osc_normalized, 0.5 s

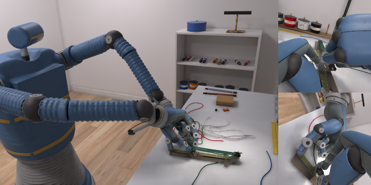R 986 -11 73, 61 11 -78, -10 99 7, 10, tips 28 50 197, 29 100 199, 11 72 101, -19 68 90. L 947 16 28, 23 -70 -67, -97 -24 -8, 50, tips 29 -25 198, 27 -129 200, 11 -72 101, -19 -69 90. Camera 1231 -939 729, -43 82 -39, 89 44 -4

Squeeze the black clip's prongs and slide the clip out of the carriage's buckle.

[-0.131, -0.024, 0.062, -0.020, 0.155, -0.020, 0.86, -0.006, -0.007, 0.000, -0.007, 0.011, 0.007, 0.001, -0.013, 0.082, 0.000, -0.024, 0.091, -0.169, -0.033, -0.003, 0.000, 0.000, 0.000, 0.56, -0.005, -0.007, 0.005, -0.003, 0.012, 0.000, 0.000, 0.000, 0.000, 0.000, 0.000, 0.000]
